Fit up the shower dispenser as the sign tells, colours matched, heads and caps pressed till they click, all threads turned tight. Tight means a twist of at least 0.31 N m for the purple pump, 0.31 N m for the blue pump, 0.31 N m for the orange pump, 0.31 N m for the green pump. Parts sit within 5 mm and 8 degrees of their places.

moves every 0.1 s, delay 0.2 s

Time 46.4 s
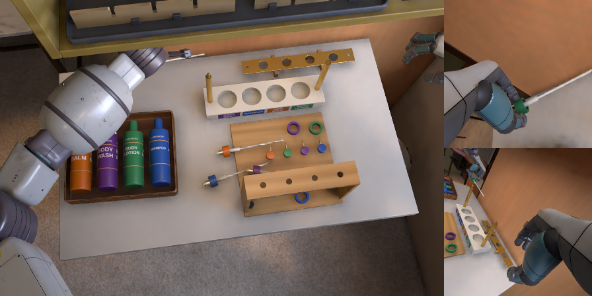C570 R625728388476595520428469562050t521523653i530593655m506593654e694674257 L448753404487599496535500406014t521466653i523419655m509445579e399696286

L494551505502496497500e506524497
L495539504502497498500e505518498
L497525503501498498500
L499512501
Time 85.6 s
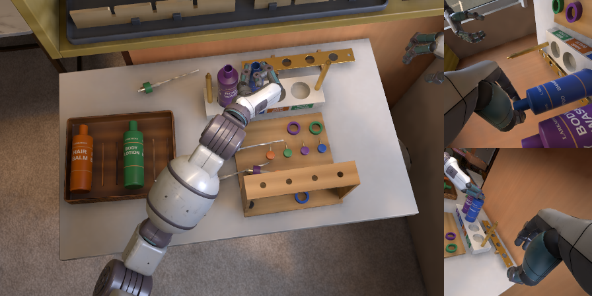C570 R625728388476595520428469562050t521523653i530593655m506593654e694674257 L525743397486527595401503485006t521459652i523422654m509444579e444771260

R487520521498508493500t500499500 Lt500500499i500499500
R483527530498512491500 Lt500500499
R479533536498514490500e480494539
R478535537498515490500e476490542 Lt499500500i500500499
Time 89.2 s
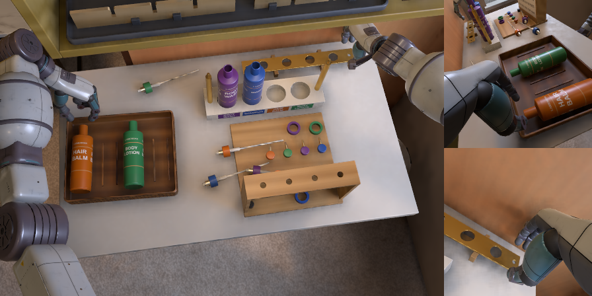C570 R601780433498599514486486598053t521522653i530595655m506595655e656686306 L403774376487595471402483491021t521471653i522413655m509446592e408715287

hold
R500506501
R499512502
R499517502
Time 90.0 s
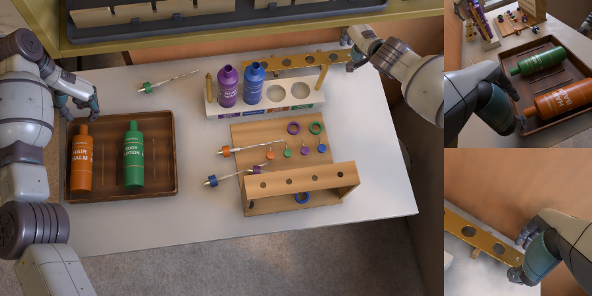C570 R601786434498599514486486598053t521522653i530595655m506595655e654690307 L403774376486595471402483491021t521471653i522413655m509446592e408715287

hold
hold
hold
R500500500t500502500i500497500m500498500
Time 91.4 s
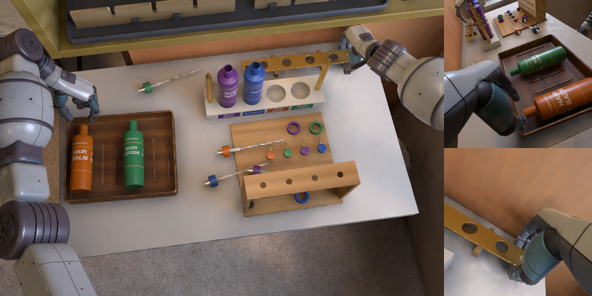C570 R601789434498599514487486598040t521527653i530587655m506588654e653692307 L403774376486595471402483491021t521471653i522413655m509446592e408715287

Ri500487497m500495499
hold
hold
R496500499e498496502
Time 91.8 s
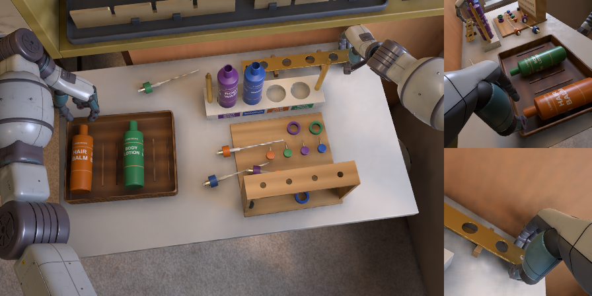C570 R601789434498599514487486598039t521528653i530587655m506588654e653692307 L403774376486595471402483491021t521471653i522413655m509446592e408715287

R492499497
R487499496
R487500496
R485500496
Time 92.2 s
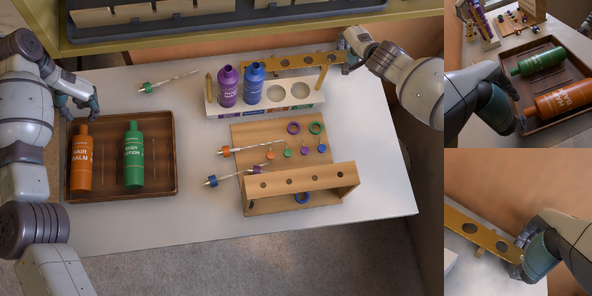C570 R599789433498599514487486598039t521528653i530587655m506588654e653691308 L403774376486595471402483491021t521471653i522413655m509446592e408715287

R486499496
R487499496
R490500497
R494500498
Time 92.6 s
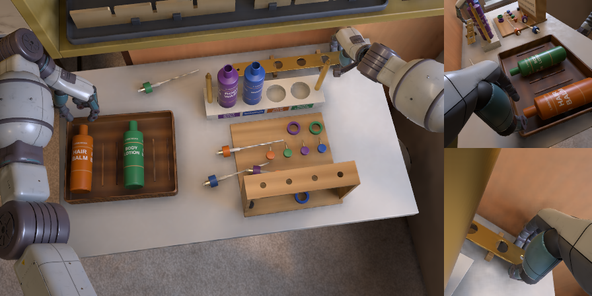C570 R593789432498599514487486598039t521528653i530587655m506588654e652692308 L403774376486595471402483491021t521471653i522413655m509446592e408715287

R497500499
hold
hold
hold
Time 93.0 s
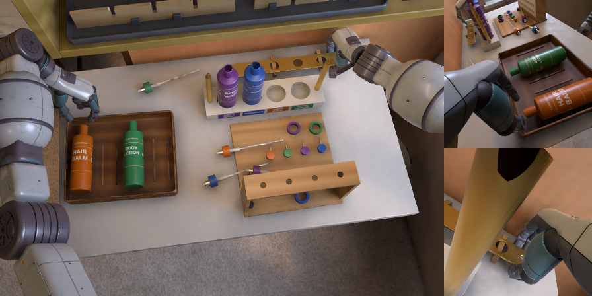C570 R591789431498599514487486598039t521528653i530587655m506588654e651692308 L403774376486595471402483491021t521471653i522413655m509446592e408715287

Rt501509499i500494499m500497500
Rt499500500i500499500m500499500
Rt500499500i500501500m500501500
hold
Ri500501500m500501500
Rt500500499i500501500m500502500
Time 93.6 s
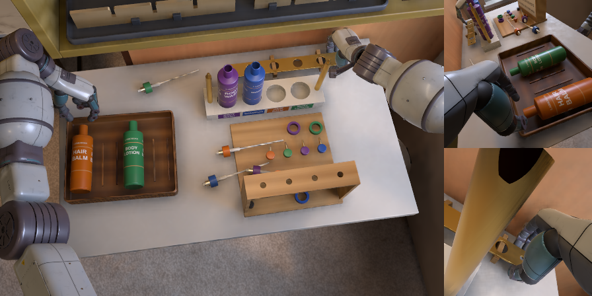C570 R591789431498599514487486598043t521525653i530589655m506589654e651692308 L403774376486595471402483491021t521471653i522413655m509446592e408715287

Rt500496500i500505500m500505500
Rt500495500i500507500m500505500
Ri500505500
Rt500499500
hold
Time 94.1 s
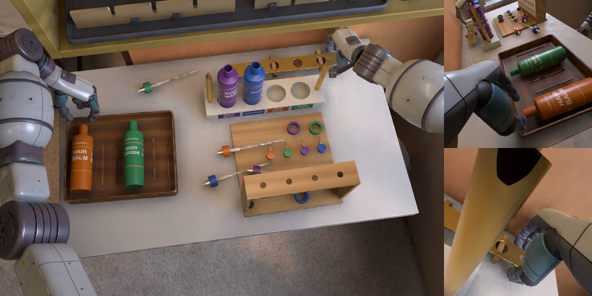C570 R591789431498599514487486598053t521521653i530595655m506594655e651692308 L403774376486595471402483491021t521471653i522413655m509446592e408715287

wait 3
R501497499
R501490498
R499480492
R496470482e517482490
R493466471e523479485
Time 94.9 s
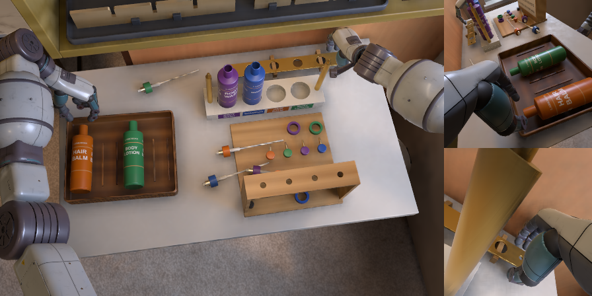C570 R591787431499599514487486598053t521521653i530595655m506594655e652691308 L403774376486595471402483491021t521471653i522413655m509446592e408715287

R490465463499500501500
R487470457
R484471456498500500500
R476475463497500499500e510487492
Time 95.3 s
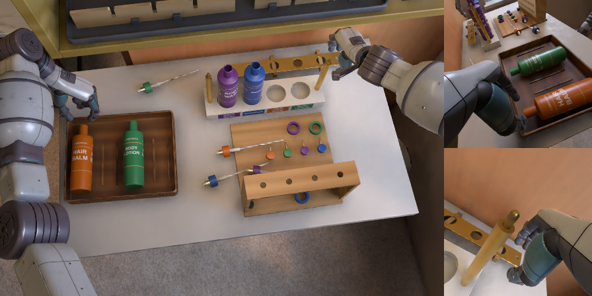C570 R588773418498599514487486598053t521521653i530595655m506595655e663684300 L403774376486595471402483491021t521471653i522413655m509446592e408715287

R463482474496500499500e495489506
R452494489495500500500e479494520
R447505505495499500500e465501530
R452514519495500499500e457505534
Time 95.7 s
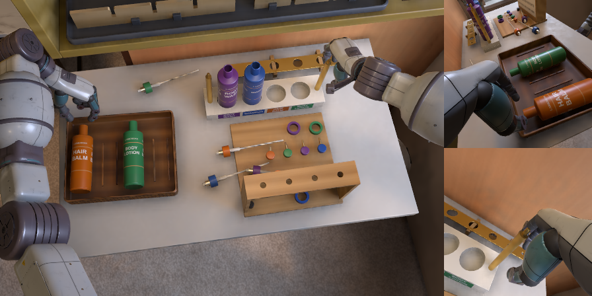C570 R577764405499599511487489599053t521521653i530595655m506595655e663680301 L403774375486595471402482491021t521471653i522413655m509446592e408715287

R458521529496500499500e454509533
R469525535e455513529
R478525539e458515524
R486521535500499500500
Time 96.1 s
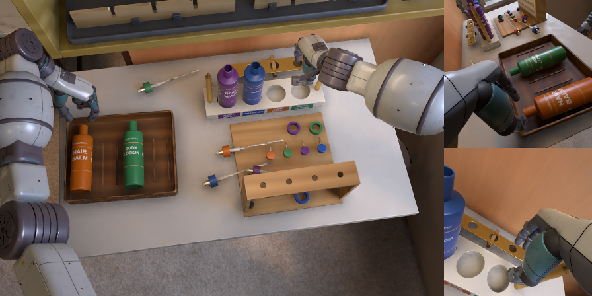C570 R559771413499600504487495599053t521521653i530595655m506595655e645683314 L403774376486595471402482491021t521471653i522413655m509446592e408715287

R492517524
R496509515
R499504506
R501501502
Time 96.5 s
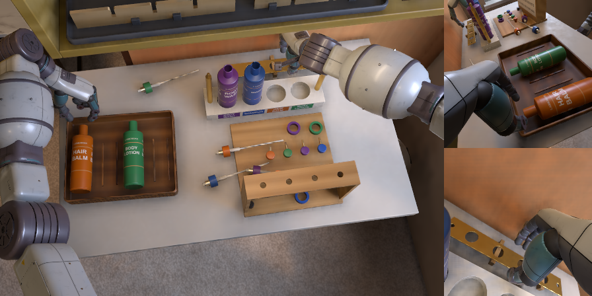C570 R553778424500600503486497599053t521521653i530595655m506595655e635687319 L403774376486595471402482491021t521471653i522413655m509446592e408715287

hold
hold
hold
R500506500
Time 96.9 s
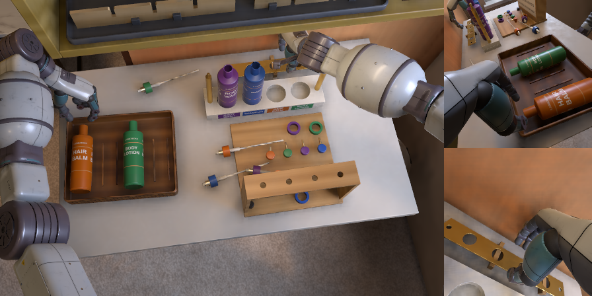C570 R553779426499600504486496599053t521521653i530595655m506595655e634688319 L403774376486595471402483491021t521471653i522413655m509446592e408715287

R500512500
R500518499
R500519500e495508501
R500517500e496507501
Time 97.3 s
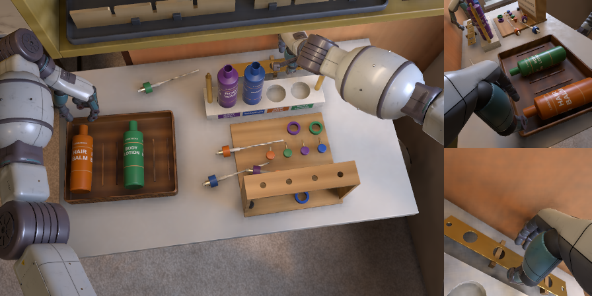C570 R553783426500600504486496599053t521521653i530595655m506595655e633690319 L403774376486595471402483491021t521471653i522413655m509446592e408715287

R499512501e496505501
R500507500
hold
hold
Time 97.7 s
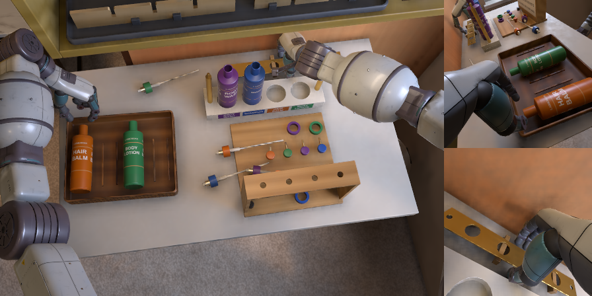C570 R553788426499600504486496599053t521521653i530595655m506595655e631693320 L403774376486595471402483491021t521471653i522413655m509446592e408715287

Rt501500500
R500501500
Rt500504500i499496500m500496500
R500500500t500505500i499494500m500495500
Ri500494500m500495500
Rt500504500i500494500m500495500
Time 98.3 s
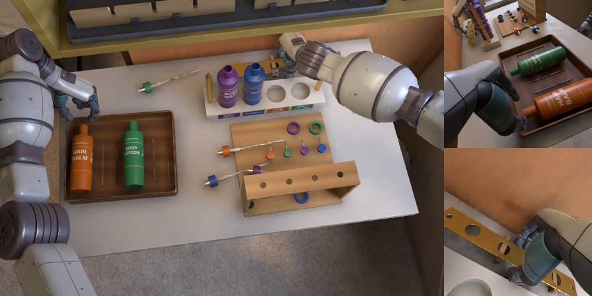C570 R553788426500600504486496599049t521524653i530593655m506592655e631693320 L403774376486595471402483491021t521471653i522413655m509446592e408715287

Rt500499500i500499500m500499500
Rt501513498i500491498m500496499
Rt502528493i500483495m500492497
Rt503537489i500477493m500488496
hold
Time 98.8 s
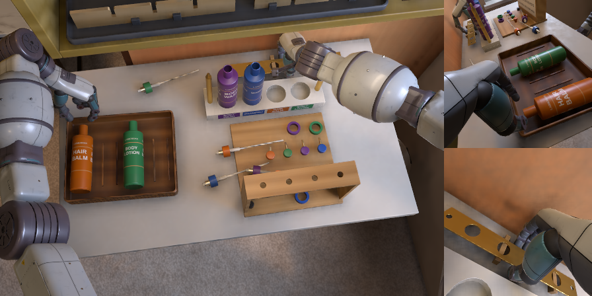C570 R553788426499600504486496599041t521526653i530588655m506589655e632693320 L403774376486595471402483491021t521471653i522413655m509446592e408715287

Rt504537488i499475493m501487496
hold
hold
hold
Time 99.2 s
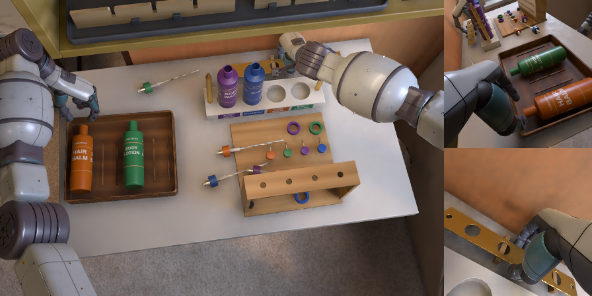C570 R553788426499600504486496599039t521528653i530588654m506588654e632693320 L403774376486595471402483491021t521471653i522413655m509446592e408715287

R500494500
R500489500
R500482500
R499480499
R500480500
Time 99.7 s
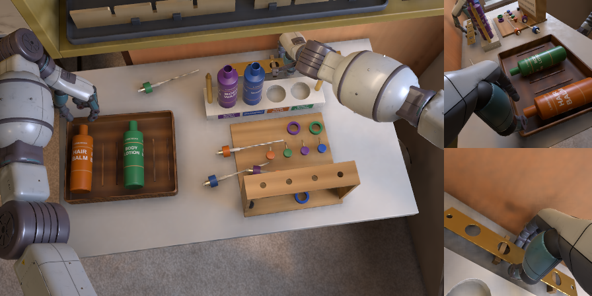C570 R553787426499600504486496599039t521528653i529588655m506588654e632692319 L403774376486595471402483491021t521471653i522413655m509446592e408715287

R500485500
R500491500
hold
hold
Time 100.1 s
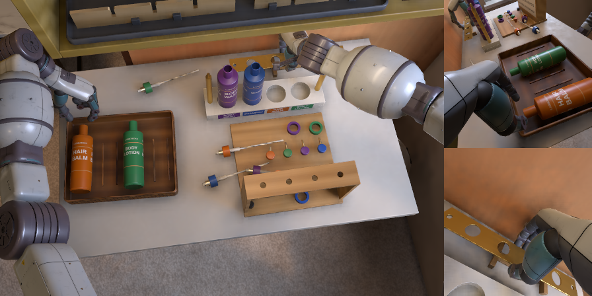C570 R553780426499600504486496599039t521528653i529588655m506588654e634689319 L403774376486595471402483491021t521471653i522413655m509446592e408715287

hold
R504492498e504493499
R510484497e510488497
R518470495e520482492
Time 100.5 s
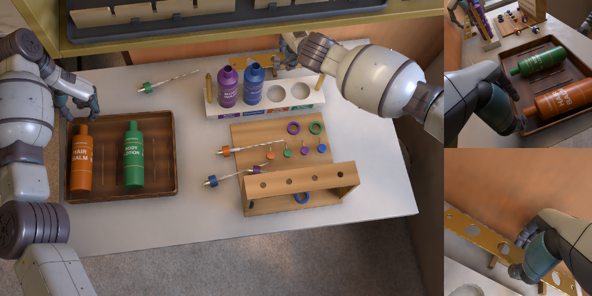C570 R553779426499600504486496599039t521528653i529588655m506588654e634688319 L403774376486595471402483491021t521471653i522413655m509446592e408715287

R525462491e527479488
R529453490e531476484
R531452490500499500500e530475483
R531452490e529476482
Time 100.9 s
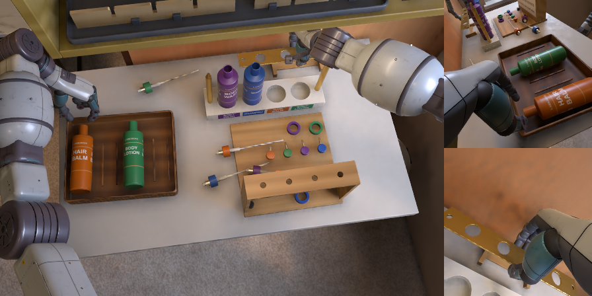C570 R561767424500600505486495599039t521528653i529588655m506588654e641683316 L403774376486595471402483491021t521471653i522413655m509446592e408715287

R531452490e528478481
R530452490499499500500e526479481
R530451491e525480480
R532453491499497499500e524481479
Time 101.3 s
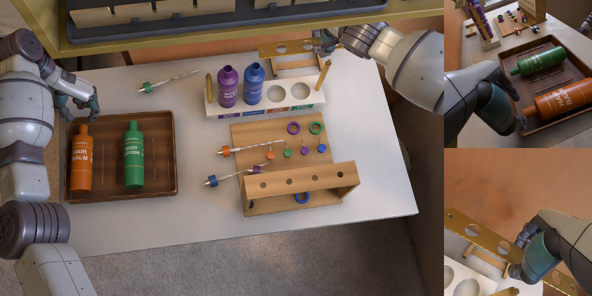C570 R575746419500600505485495599039t522528653i529588655m506588654e656671307 L403774376486595471402483491021t521471653i522413655m509446592e408714287

R535457494499495499500
R540469505499493500500
R545484516499492501500
R546495525500494501500e505503496
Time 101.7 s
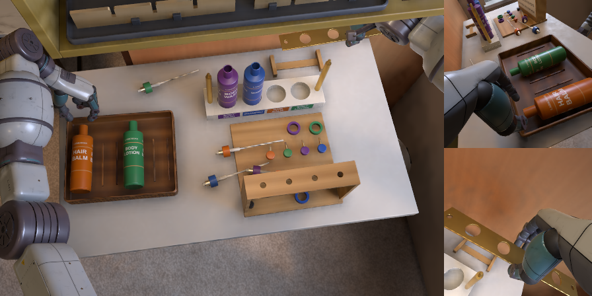C570 R589730417500600504479496598039t522528653i529588655m506588654e665666299 L403774376486595471402483491021t521471653i522413655m509446592e408714287

R544498528e501502499
R532499522500499500500e497502503
R521497514e497502503
R509497505
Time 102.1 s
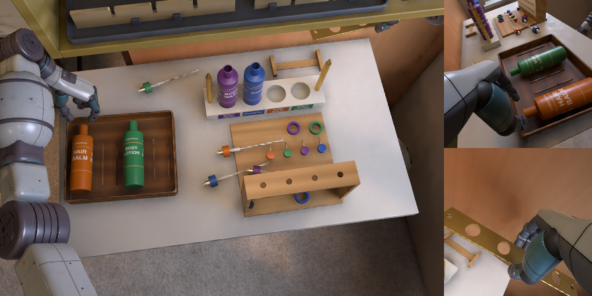C570 R606729427498600504473496596039t522528653i529588655m506588654e666667298 L403774376486595471402482491021t521471653i522413655m509446592e408715287

R504499501
R501499500
hold
R500499500
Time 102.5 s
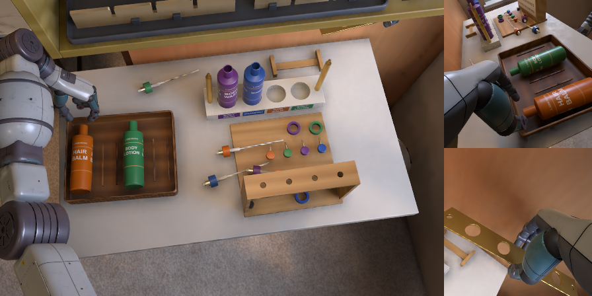C570 R608728429499600504473496596039t522528653i529588655m506588654e665668299 L403774376486595471402483491021t521471653i522413655m509446592e408715287

hold
hold
hold
L499507498500501500500t500499500i500501500
L499515496t500497500i500503500
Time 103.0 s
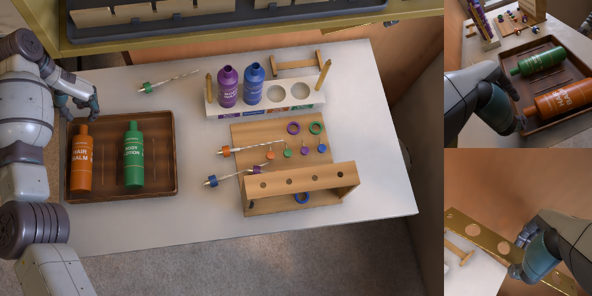C570 R608729429499600504473496596039t522528653i529588655m506588654e665668299 L403774376486595471402483491021t521471653i522413655m509446592e408715287

L498523493500501500500t501487498i502512498m500500498
L497524493500501500500t500499500i500501500m500500501
L497521494m500500501
L498515495
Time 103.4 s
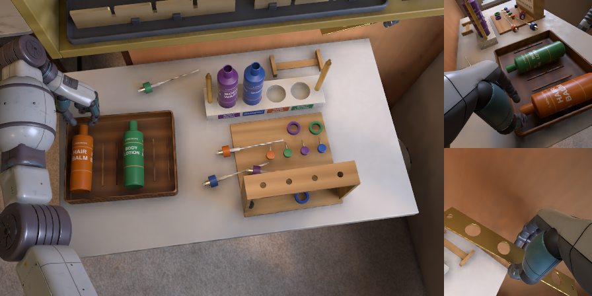C570 R608729429499600504473496596039t522528653i529588655m506588654e665668299 L402782374485595471402483493010t522463652i524421654m509446592e408718285

L499507497
hold
hold
hold
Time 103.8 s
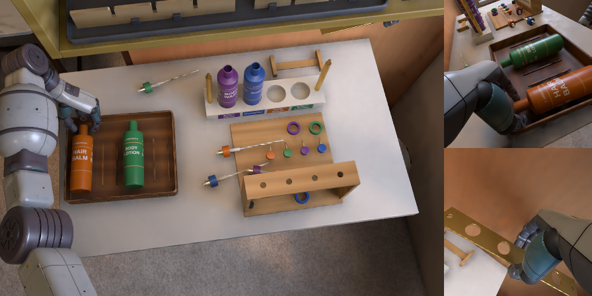C570 R608729429499600504473496596039t522528653i529588655m506588654e665668299 L402786372485595471402483493017t521468653i523416655m509445593e408720285

Lt500499500i500501500
Lt500496500i500504500
hold
Lt500496500i500504500
Lt500497500i500504500
Lt500497500i500504500
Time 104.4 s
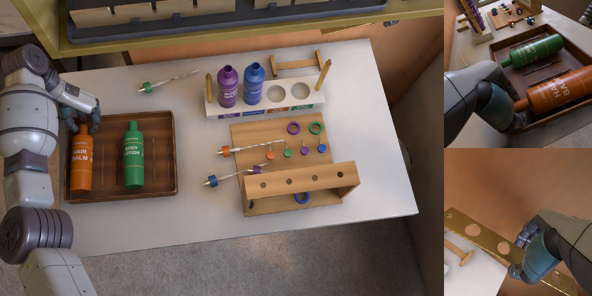C570 R608729429499600504473496596039t522528653i529588655m506588654e665668299 L402786372485595471402483493012t521465653i523419655m509445593e408720285

Lt500500501i500499500
Lt501489497i502512496m500500498
L500500500t502475492i504525491m500501496
Lt504465486i506534486
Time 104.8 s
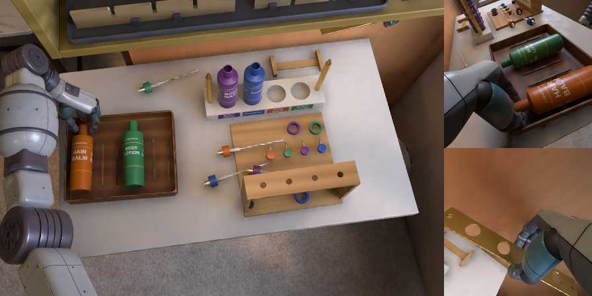C570 R608729429499600504473496596039t522528653i529588655m506588654e665668299 L402786372485595471402483493010t521464653i523421655m509445593e408720285

Lm500500496
Lt504466486i506533486m500500496
Lm500500496
Lt504468487m500500496
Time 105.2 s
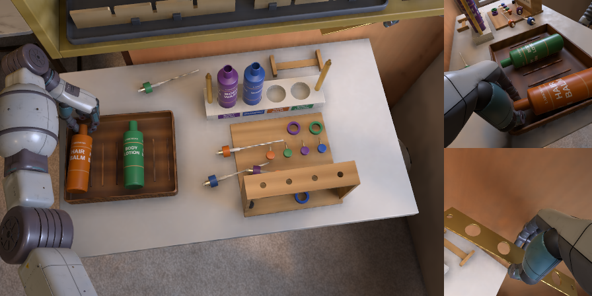C570 R608729429499600504473496596039t522528653i529588655m506588654e665668299 L402786372485595471402483493005t521460652i525424654m509446588e408720285

Lt504474491i505528489m500500496
Lt504480493i504522492m500500496
L500497499502500500500t503486496i501517495m500500496
L500491498504500500500t501482494i499521492m500500497
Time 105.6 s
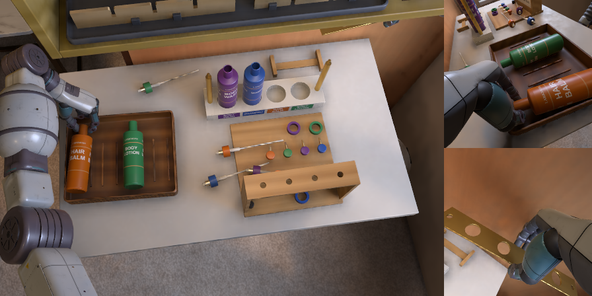C570 R608729429499600504473496596039t522528653i529588655m506588654e665668299 L402786372485595471402483493005t523460652i528423655m509446582e408720285

L499483496508500500500t502479493i502523492m500499498e475505475
L500475494514500501500m500498499
L500469491518500501500t502483495i503519494m500498499
L501467490519500500500t503479493i504522492
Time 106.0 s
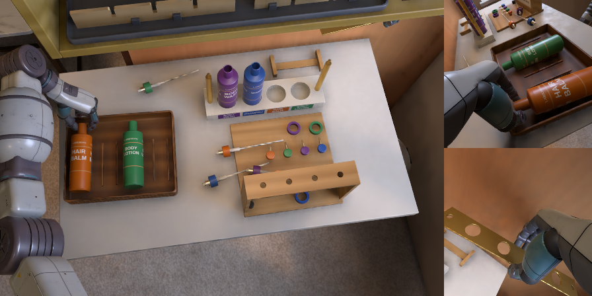C570 R608729429499600504473496596039t522528653i529588655m506588654e665668299 L402781372484596478402482492006t522460652i524423654m509445579e403721280

L500466490519500500500t503476491i504526490
L500468490520500500500t504472489i505529488
L501469491520500501500t504469488i506532486
L500470490520500501500t504468487i506534485
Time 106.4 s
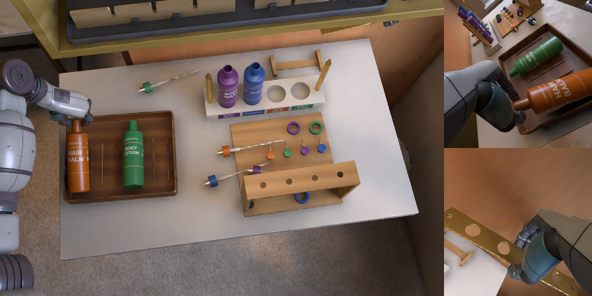C570 R608729429499600504473496596039t522528653i529588655m506588654e665668299 L402767369482598508402483487006t522460652i524423654m509444578e386725257

L500470491520500500500
L500472490520500500500
L500473491520501501500
L500474492520501501500
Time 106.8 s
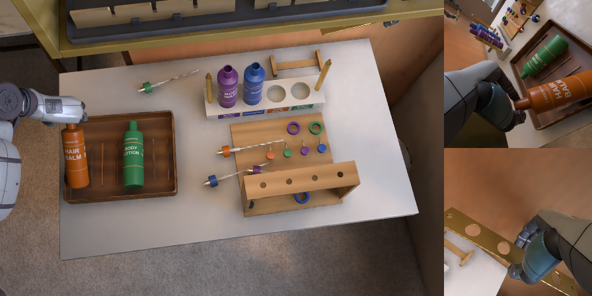C570 R608729429499600504473496596039t522528653i529588655m506588654e665668299 L402756367480593531403485482005t522459652i524424654m509444578e379725244

L500475493520500501500e486495462
L500477494519500501500e488495463
L500478495520500501500
L500481495520501501500
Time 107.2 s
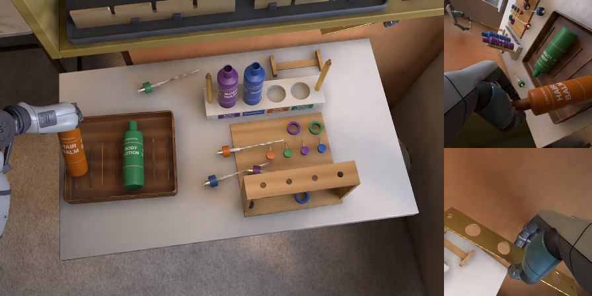C570 R608729429499600504473496596039t522528653i529588655m506588654e665668299 L403746365478580556403488479005t522459652i524424654m509444578e373724228

L500483496520501501500
L500483498520500501500
L500484500519500501500
L500485500519500501500
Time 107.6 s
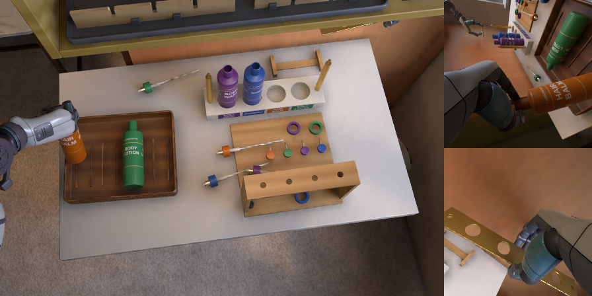C570 R608729429499600504473496596039t522528653i529588655m506588654e665667299 L403736365477559577403494477005t522459652i524424654m509444578e370724212

L499488500517500501500
L499493500512500501500
L500495500507500501500
hold
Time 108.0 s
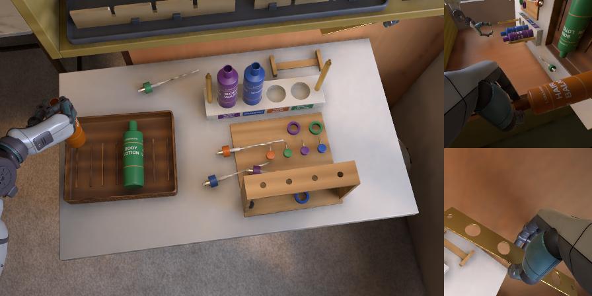C570 R608729429499600504473496596039t522528653i529588655m506588654e665667299 L402730365477540589403498476005t522459652i524424654m509444578e371728205

hold
hold
L507499502501501500500
L516498505501503499500
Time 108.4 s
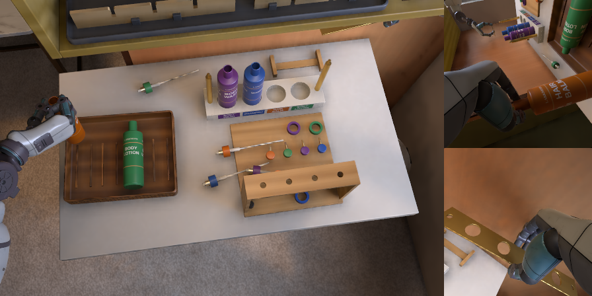C570 R608729429499600504473496596039t522528653i529588655m506588654e665667299 L403730366476538590403498475005t522459652i524424654m509444578e371729204

L531497509501504499500
L543497511501505499500
L552497511502505499500
L555497510502505499500
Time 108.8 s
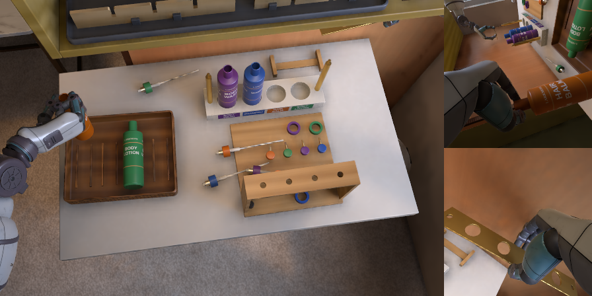C570 R608729429499600504473496596039t522528653i529588655m506588654e665667299 L411729368480537591402499479005t522459652i524424654m509444578e373731207

L557498507
L557499504500502499500
L557500503
L557499503500501500500e527527527
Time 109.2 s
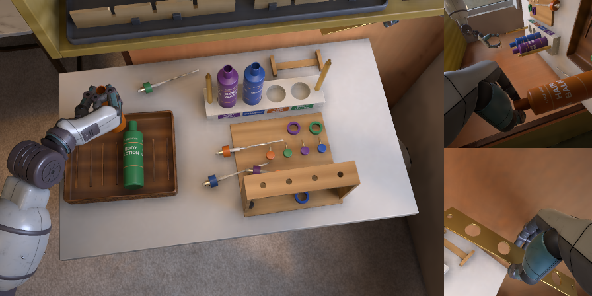C570 R608729429499600504473496596039t522528653i529588655m506588654e665667299 L437728372486536592401500485005t522459652i524424654m509444578e380740220

L558500503501501500500e530529527
L558500503e532528527
L557500503500501499500e534525528
L557498502500502500500e537523528
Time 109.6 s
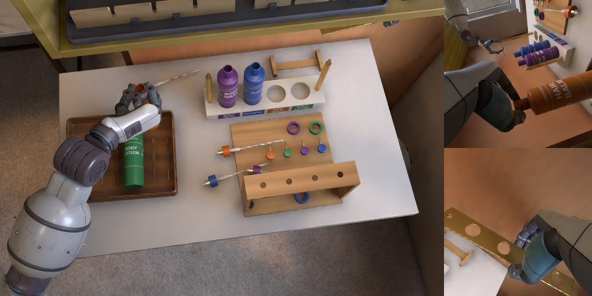C570 R608729429499600504473496596039t522528653i529588655m506588654e665667299 L457728374487535593401501485005t522459652i524424654m509444578e389749228

L557500502
L557500503
L557500503500501499500
L557500503e543519525
